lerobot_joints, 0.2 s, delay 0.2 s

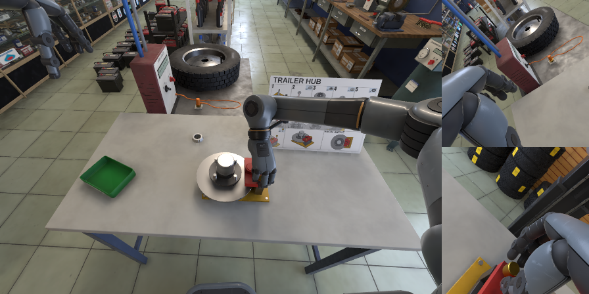R joints 76 53 -90 84 -64 96 38, 441 -147 973, 0 1 -100, -100 -6 0, 24, tips 17 26 124, 25 67 124, 6 67 125, -13 41 67. L joints 50 81 -10 120 81 -98 45, 530 297 1316, 0 0 -100, -100 0 0, 96, tips 17 13 122, 29 -106 123, 6 -107 125, -18 -107 121. Torso joints 727. Head -2 49. Camera 129 -2 1479, 66 -2 -75, -4 -100 0
{"right_j1.pos": 76.3, "right_j2.pos": 53.3, "right_j3.pos": -90.3, "right_j4.pos": 84.1, "right_j5.pos": -64.1, "right_j6.pos": 96.3, "right_j7.pos": 38.4, "right_grip.pos": 25, "right_thumb_x.pos": 16.7, "right_thumb_y.pos": 26.5, "right_thumb_z.pos": 123.8, "right_index_x.pos": 25.3, "right_index_y.pos": 67.0, "right_index_z.pos": 124.4, "right_middle_x.pos": 5.6, "right_middle_y.pos": 66.7, "right_middle_z.pos": 124.5, "right_ring_x.pos": -13.1, "right_ring_y.pos": 40.5, "right_ring_z.pos": 66.7, "left_j1.pos": 50.1, "left_j2.pos": 81.3, "left_j3.pos": -9.7, "left_j4.pos": 119.5, "left_j5.pos": 80.8, "left_j6.pos": -97.5, "left_j7.pos": 44.6, "left_grip.pos": 100, "left_thumb_x.pos": 16.9, "left_thumb_y.pos": 12.7, "left_thumb_z.pos": 121.9, "left_index_x.pos": 29.1, "left_index_y.pos": -106.0, "left_index_z.pos": 123.5, "left_middle_x.pos": 5.6, "left_middle_y.pos": -106.9, "left_middle_z.pos": 124.6, "left_ring_x.pos": -18.0, "left_ring_y.pos": -107.0, "left_ring_z.pos": 121.0, "t1.pos": 727.3, "pan.pos": -2.1, "tilt.pos": 48.8}

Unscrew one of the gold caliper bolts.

{"right_j1.pos": 69.0, "right_j2.pos": 67.8, "right_j3.pos": -87.6, "right_j4.pos": 93.2, "right_j5.pos": -51.4, "right_j6.pos": 72.7, "right_j7.pos": 71.6, "right_grip.pos": 25, "right_thumb_x.pos": 16.8, "right_thumb_y.pos": 25.8, "right_thumb_z.pos": 124.0, "right_index_x.pos": 25.8, "right_index_y.pos": 67.4, "right_index_z.pos": 124.3, "right_middle_x.pos": 5.6, "right_middle_y.pos": 67.1, "right_middle_z.pos": 124.4, "right_ring_x.pos": -13.2, "right_ring_y.pos": 40.5, "right_ring_z.pos": 66.8, "left_j1.pos": 50.8, "left_j2.pos": 81.3, "left_j3.pos": -9.9, "left_j4.pos": 119.3, "left_j5.pos": 81.0, "left_j6.pos": -97.9, "left_j7.pos": 44.5, "left_grip.pos": 100, "left_thumb_x.pos": 16.9, "left_thumb_y.pos": 12.7, "left_thumb_z.pos": 121.9, "left_index_x.pos": 29.1, "left_index_y.pos": -106.0, "left_index_z.pos": 123.5, "left_middle_x.pos": 5.6, "left_middle_y.pos": -106.9, "left_middle_z.pos": 124.6, "left_ring_x.pos": -18.0, "left_ring_y.pos": -107.0, "left_ring_z.pos": 121.0, "t1.pos": 724.5, "pan.pos": -2.1, "tilt.pos": 48.7}
